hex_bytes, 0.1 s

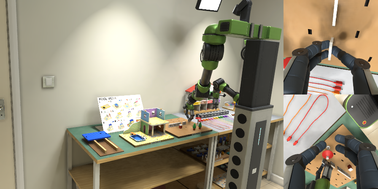R 669 475 2052, 0 100 0, -11 0 -99, 17, tips 0 -18 145, 12 17 146, -12 16 146. L 475 615 2127, 7 99 -10, -55 12 83, 0, tips 0 8 145, 12 -8 146, -12 -8 146. Base. Camera 680, 1 19 98, 100 -5 0

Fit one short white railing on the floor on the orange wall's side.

800800800800800800DE080080080080080080080080080085E7887748007EF76BFFF800800800800800800800800800800800800
